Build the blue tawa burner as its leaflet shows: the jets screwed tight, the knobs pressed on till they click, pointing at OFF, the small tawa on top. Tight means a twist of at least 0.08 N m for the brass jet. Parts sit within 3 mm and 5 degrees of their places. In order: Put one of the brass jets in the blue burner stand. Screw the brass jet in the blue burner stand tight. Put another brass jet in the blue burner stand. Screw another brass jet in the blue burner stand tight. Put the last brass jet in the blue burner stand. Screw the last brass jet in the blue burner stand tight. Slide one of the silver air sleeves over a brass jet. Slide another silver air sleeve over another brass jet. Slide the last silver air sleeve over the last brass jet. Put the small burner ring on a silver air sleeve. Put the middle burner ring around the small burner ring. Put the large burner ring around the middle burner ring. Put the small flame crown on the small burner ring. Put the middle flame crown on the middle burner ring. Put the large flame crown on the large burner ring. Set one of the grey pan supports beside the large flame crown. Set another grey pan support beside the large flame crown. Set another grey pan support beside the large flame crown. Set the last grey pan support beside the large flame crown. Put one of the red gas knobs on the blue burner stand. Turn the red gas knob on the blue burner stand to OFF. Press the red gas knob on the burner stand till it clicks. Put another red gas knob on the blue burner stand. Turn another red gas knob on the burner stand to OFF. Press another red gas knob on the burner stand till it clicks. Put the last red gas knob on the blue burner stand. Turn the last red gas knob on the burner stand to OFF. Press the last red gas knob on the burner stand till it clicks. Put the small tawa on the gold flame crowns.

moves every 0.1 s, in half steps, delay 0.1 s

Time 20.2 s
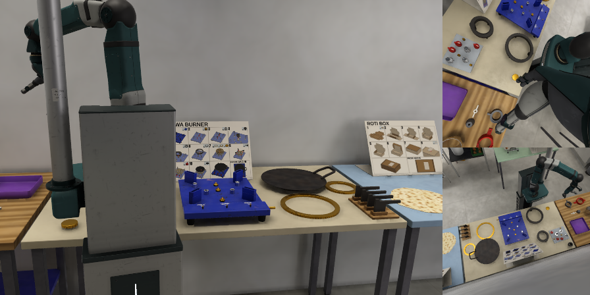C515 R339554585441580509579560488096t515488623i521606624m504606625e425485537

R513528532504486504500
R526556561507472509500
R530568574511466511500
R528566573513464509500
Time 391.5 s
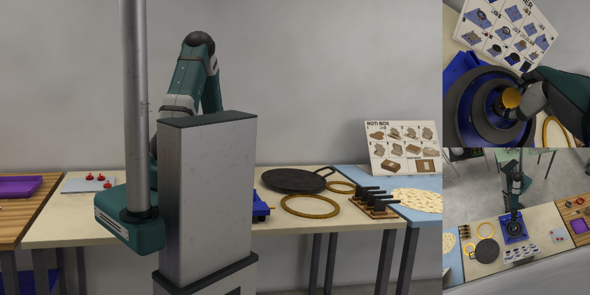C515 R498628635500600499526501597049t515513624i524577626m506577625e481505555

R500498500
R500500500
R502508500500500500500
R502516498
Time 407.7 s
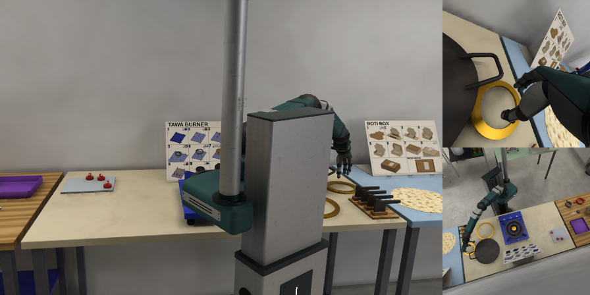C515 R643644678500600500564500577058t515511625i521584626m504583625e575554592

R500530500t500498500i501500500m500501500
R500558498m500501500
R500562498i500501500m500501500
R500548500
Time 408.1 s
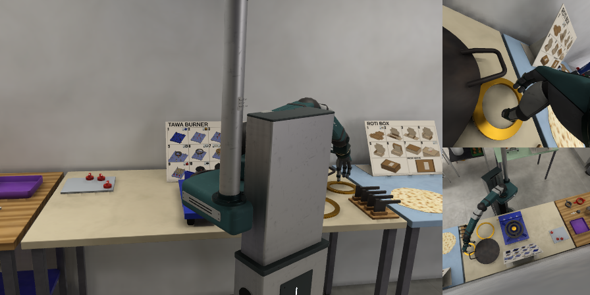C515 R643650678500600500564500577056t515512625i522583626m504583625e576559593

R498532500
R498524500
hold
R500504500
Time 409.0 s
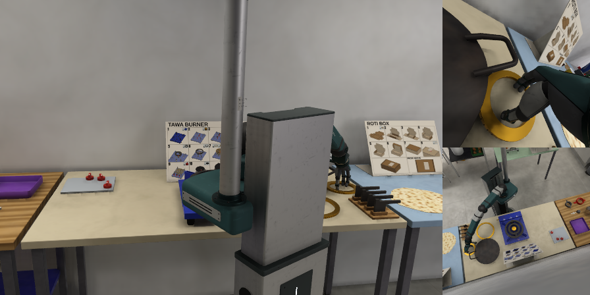C515 R643659678500600500564500577065t515507625i521587626m504587625e576566593

Rt500485498m500518499
Rt500486497i500509498m500513499
Rt500483495i500510497m500515498
Rt501480494i501510497m499516498
Rt501478493i501511496m499517497
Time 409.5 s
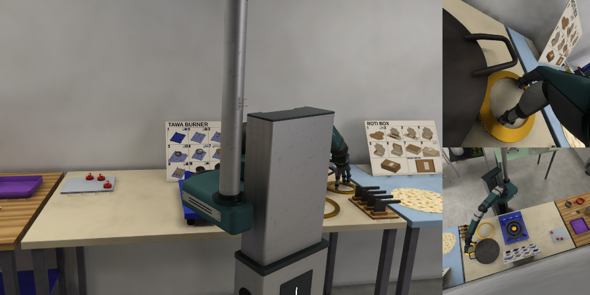C515 R643658678500600500564500577083t515501626i521600626m505598626e576566593

Rt501476493i501512496m499518497
Rt501473492i501513495m499520496
Rt501472491i501514494m498521495
Rt502471490i501515494m498523495
Rt502469488i501516493m498524494
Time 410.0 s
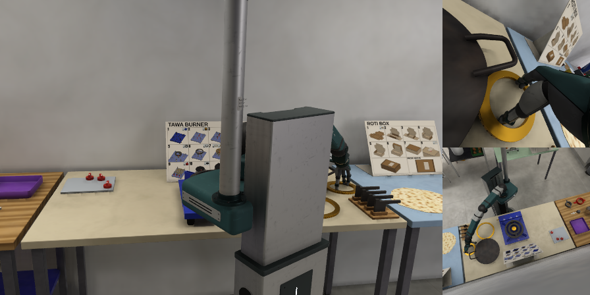C515 R643658678500600500564500577083t515501626i521600626m505599627e576566593

Rt502468488i502517493m498525494
Rt502466487i502518492m498527493
Rt503464486i502518492m497528492
Rt501462484i502519491m497529491
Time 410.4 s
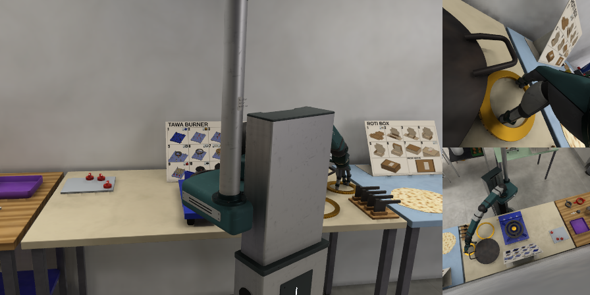C515 R643658678501600500564499577083t515502626i521601626m505599627e576566593

Rt503460483i502520491m497530491
Rt505458481i502521490m497531490
Rt504456479m496532490
Rt504453478i503521490m496532489
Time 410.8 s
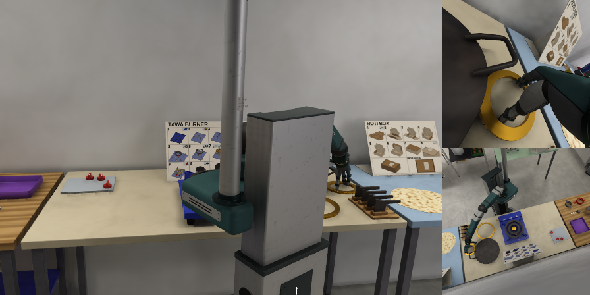C515 R643658678500600500564500577083t516503627i521602625m505601626e576566593

Rt504453477i503522489m496533488
Rm496534488
Ri503523488m495535487
Rm495536486
Rt505453478i504524488m495537486
Ri504525487m495538485
hold
Rt505452479m494538485
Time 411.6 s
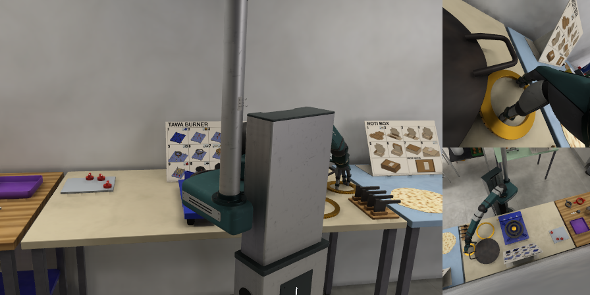C515 R643658678500600500564500577083t516505627i521604625m505602626e576566593

Rt506452479i504524487m494538484
Rt506452478
Rt506451478i505524486
Rt506450478
Rm493537484
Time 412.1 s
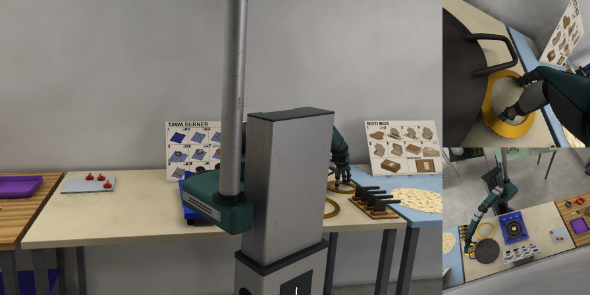C515 R643658678499600499564501577083t516506627i521605624m505604626e576566593

Rt507450477i505524486
hold
Rt507449477
Rm492537484
Rt507449477i506525486
hold
Rt508449477
hold
Ri506524486
R502502500t508448476i506524486m491537484
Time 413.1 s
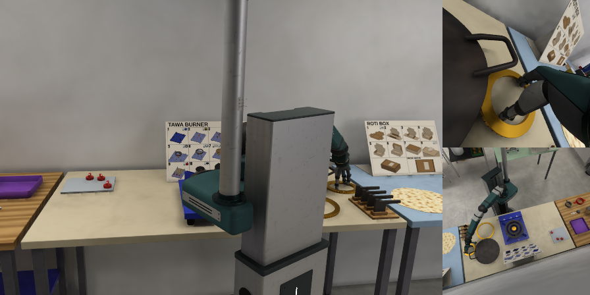C515 R643658678500600499564501577083t517507627i521606624m505604626e576566593

hold
Ri507523486
hold
hold
Ri507523487m490537484
Ri507522487
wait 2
R504498498i507522487
R507494495502502498500i507521488m489536484
R511490487502504498500t507448475
R516488482502504498500
R521488474502506500500i508520488m489536484
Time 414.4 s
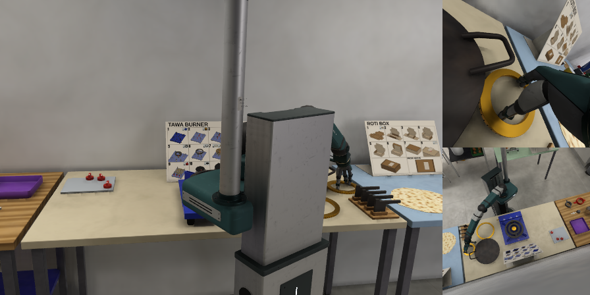C515 R644657676500600500565500576083t518507627i521606624m505604626e577564593

R523484468500506500500t505448475i508520489
R519472470500504500500
R510462477i508520489
R506452485500502500500t504448475i508519489m488536484
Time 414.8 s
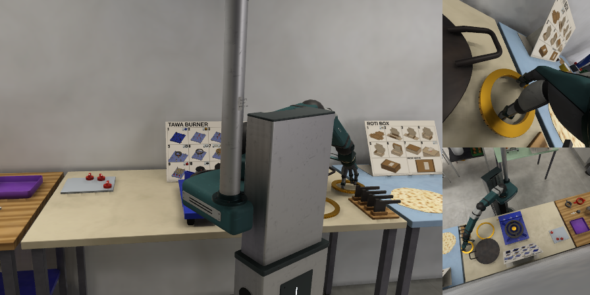C515 R648653670500600500568500573083t518507627i521606624m505604626e579559590

R497448488t503448475
R475438489500498500500t502448475
R451434487500496500500t502448475
R424448480500494500500t502448475
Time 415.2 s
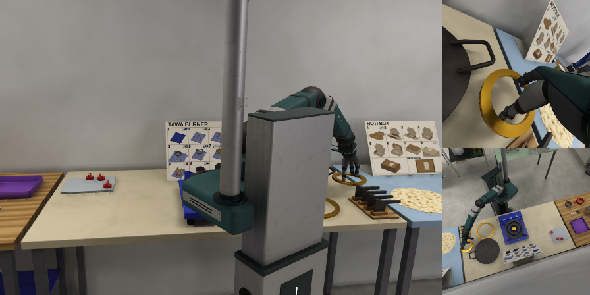C515 R645642668500600500568500574083t517507627i521606624m504604626e577547588

R404472476500490500500i509519489
R394484475498488500500t502448475
R392486474498488502500
R392486474500490502500
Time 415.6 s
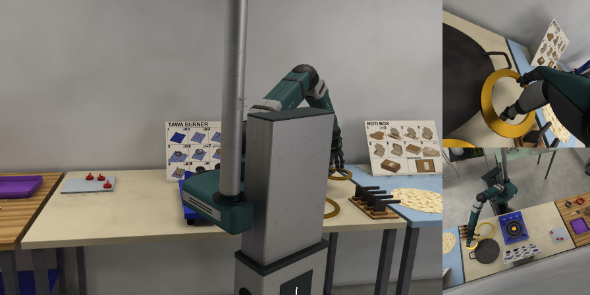C515 R625636662501600500562499578083t515507627i521606624m504604626e569528586

R390488474500488502500t502449475i509519489
R390488474498486502500
R390488476498486502500i509519489
R390488476500486502500
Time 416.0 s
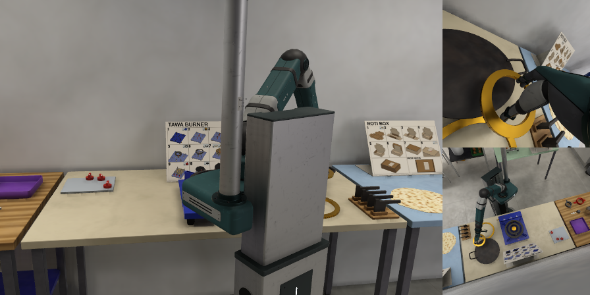C515 R602634657501600500555500584083t513506627i521605624m504604626e559516583

R392488476500484500500t504449476
R392488476500482500500t503449476
R390488476498482502500t503450476m490536484
R390488476498482502500t505450477
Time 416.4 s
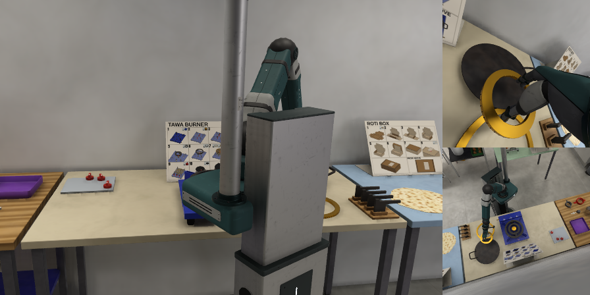C515 R577631651501600500543499590083t513506627i521605624m503604625e546505579

R390488476500482502500i510519489
R392488476500480502500t506450477
R390488476500478500500t506451478
R388488476500478500500
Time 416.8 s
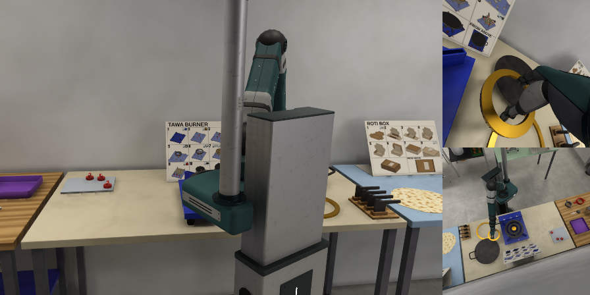C515 R554629645501600500529499596083t515507627i521605624m504604626e536500575

R388486476500476502500t505451478i509519489m491536484
R388488474498476502500t505452479
R388488474498474502500t505452479
R388488476500474502500
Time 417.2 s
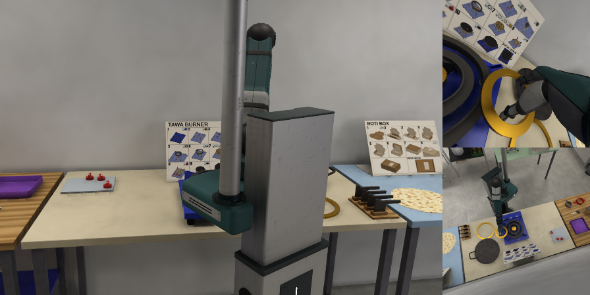C515 R534627640501600500514500599083t516507627i522606624m504605625e529497571

R388486476500472502500t506452480
R388488476500472500500t506453480
R390490476500472502500
R404498480500476502500i507518490
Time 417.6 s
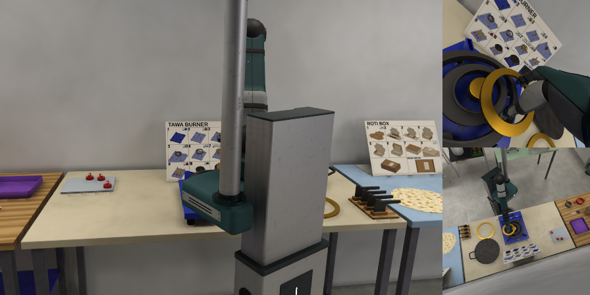C515 R510624634501600500491500600083t518508628i522607624m504605625e518493566

R425506484500482502500
R455516491500490502500t504452480
R480522498i507518490
Ri506518490
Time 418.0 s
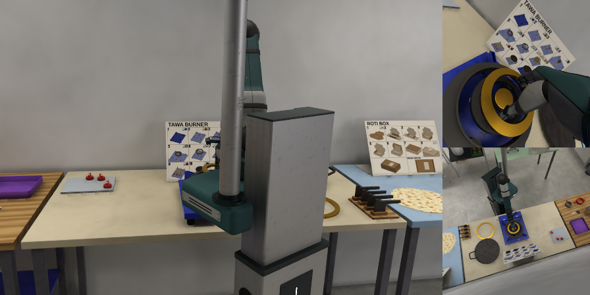C515 R500627632500600500483500599083t518508628i522607624m504605625e515494567

R496504500i506517490
Rt504453480
hold
Rt503453480i505517490
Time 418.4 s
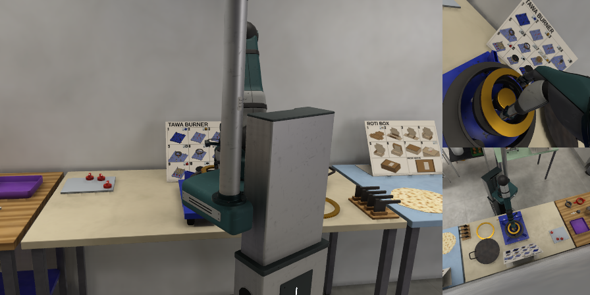C515 R499628632500600500483500599083t517508627i522606624m504605625e514495569

R500502500
R498506498500498500500m491535485
R498510498t504453481i505517491m492535485
R498512498
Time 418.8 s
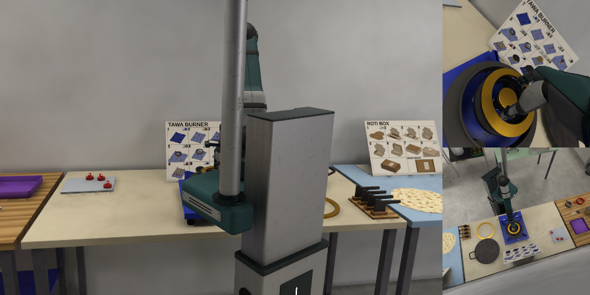C515 R499630632500600500482500598083t516508628i522607624m504605625e514496570

R498508498
hold
R500498500t504452480i504516491
Rt504451480
Ri504516492m493535485
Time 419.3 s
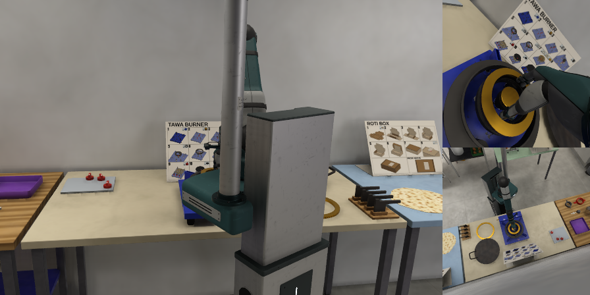C515 R499631632500600500482500598083t516508627i522607624m504606625e513497572

R500498500t505451479
R500500500t504451479
R500504500i504515492
R500506500m494535484
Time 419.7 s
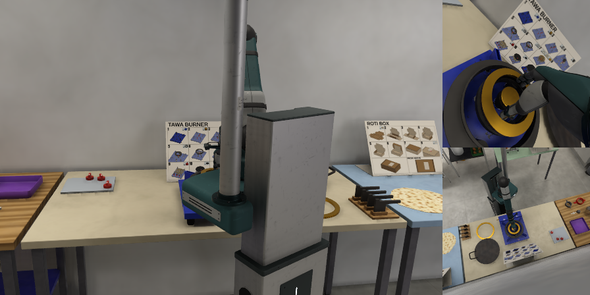C515 R499632632500600500482500598083t516508627i522607624m503606626e513497572

R500504500t505451479i504515492
R500504498i503514492
R500506498t505452480
R502508500t506452480
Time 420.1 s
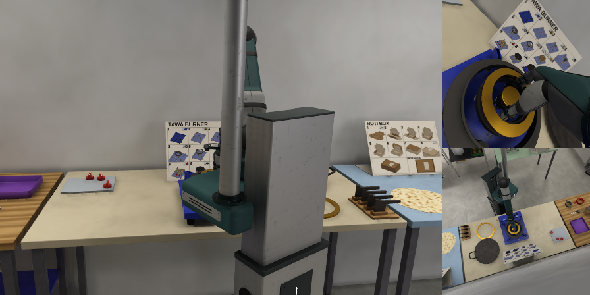C515 R499633632500600500482500598083t516508627i522606624m503605625e513498573

R500500500m495536484
R500500500t506453481i503515492m495536485
Ri503515492
Ri503515492
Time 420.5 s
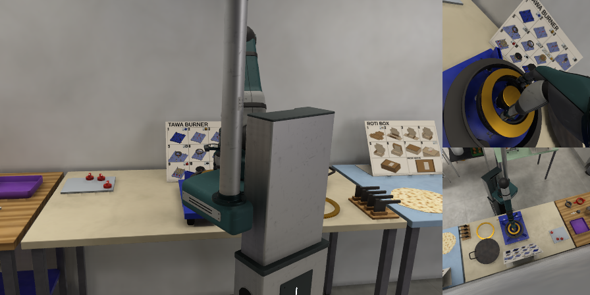C515 R499633632500600499482501598083t516507627i522606624m503605625e513498574

hold
Rt506453480
Rt505452480i502515492m496536484
Rm496536485
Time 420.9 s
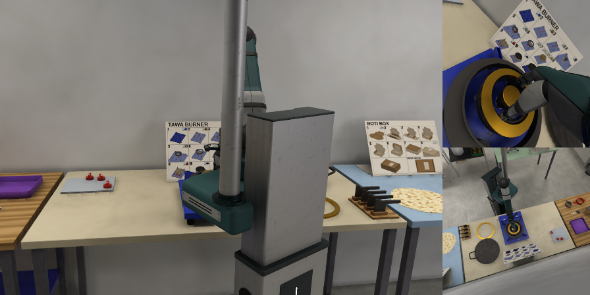C515 R499633632500600499482501598083t516507627i522606624m503605625e513498574

R500502500i502515492
R500504500
R500506500i502515492
Rt504452480m497537485
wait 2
R500506500t503452479i501515492
Rt501469491i500504499m498514496
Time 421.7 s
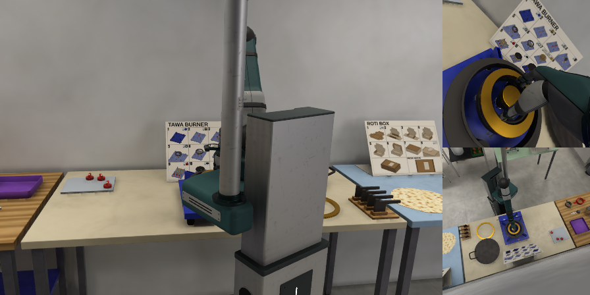C515 R499633632500600499482501598083t516507627i522605624m504604626e513498574

Rt499481496i499497500m499501499
Rt499485497i499496501m500497500
Rt499487497i499496500m500496500
hold
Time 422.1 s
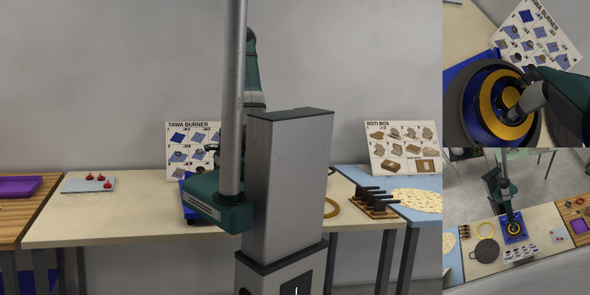C515 R499633633500600500482500598081t516503627i521598626m504600625e513498574

R501498492
R501490492
R501480494t499489498
R501472494t499491498i500506498
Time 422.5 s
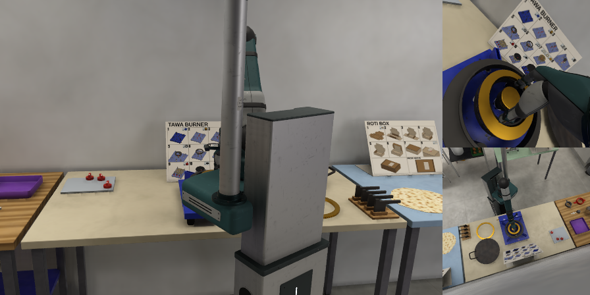C515 R499632632500600500482500598080t516502626i521595627m504598625e513498573

R500464496t500509501i501500500m500495500
R500460500t501527501i500491501m500491500
R500472500t500499499i500505498m500501500
Ri500508497
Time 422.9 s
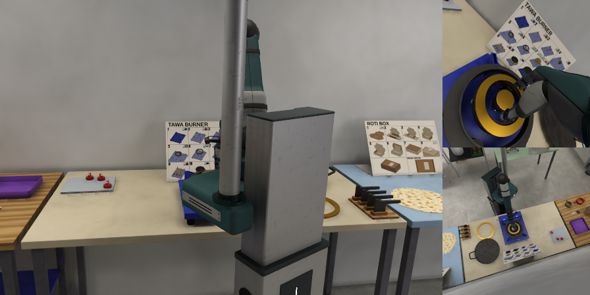C515 R499624631500600500482500598064t516511626i521588629m504593625e515493565

hold
R500500502
Rt500502500i500499498m500496500
Rt500509501i500503499m500497500
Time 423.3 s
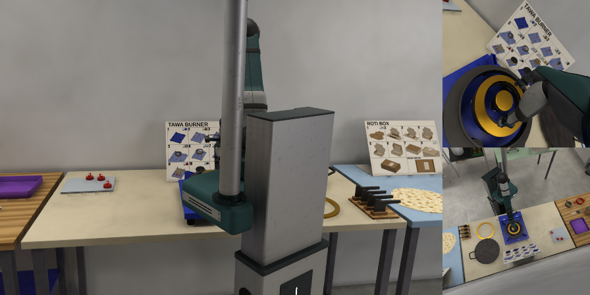C515 R499624632500600500482500598084t515497624i521595627m504597625e515493565

Rt500503500i500505498m500496500
R500500500i500500499
Ri500498499m500499500
Ri500497500
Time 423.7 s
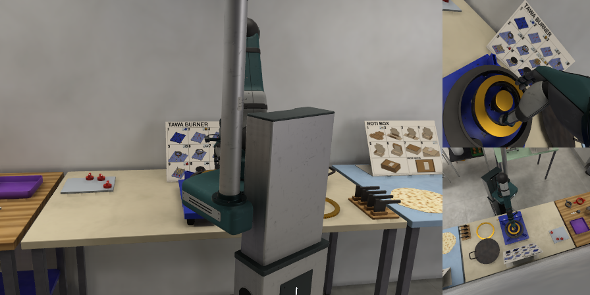C515 R499624632500600500482500598079t515501625i521596626m504593625e515493565

R500502502t500508501i500497501m500497500
R497518508t500501500i500498500m499500500
R497536514t500499500m500501500
R497538512m500501500
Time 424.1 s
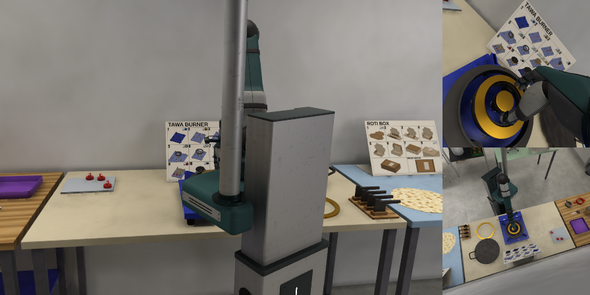C515 R498627633500600500482500598074t515503625i521593626m504592625e514494566

R499530508
R500520502
R500514500
R500508500
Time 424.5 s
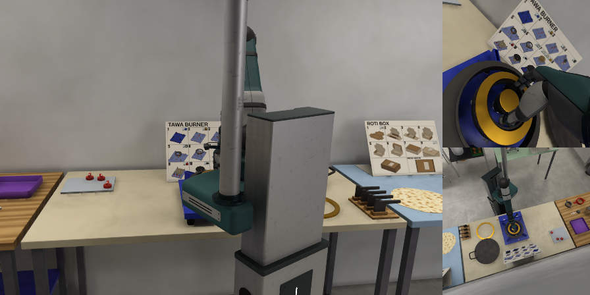C515 R498633634500600500482500598077t515501625i521593626m504593625e513498574

hold
Rm500501500
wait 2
R498500502
R498500504
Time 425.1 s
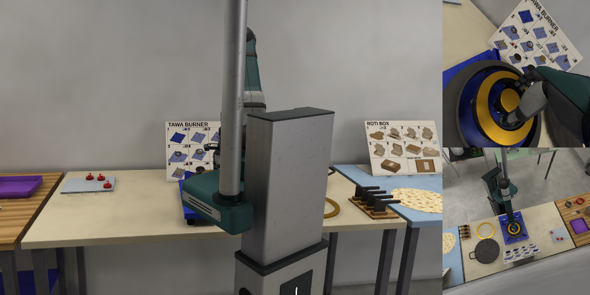C515 R498633634500600500482500598077t515501625i521593626m504593625e513499575

R497500506500498500500
R495502506m500502500
R498502504m500501500
hold
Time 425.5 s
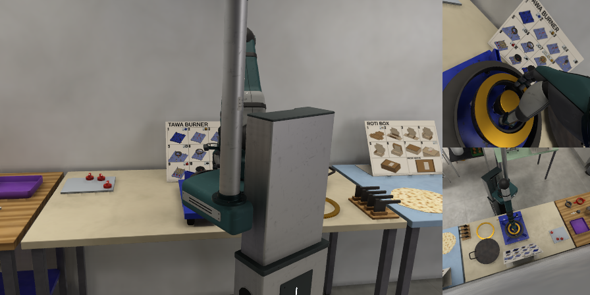C515 R498633635500600500481500598077t515501625i521593626m504593625e513499575

hold
R500496498i501501500
R503492494
R502486496i500501500
R506480499500502500500
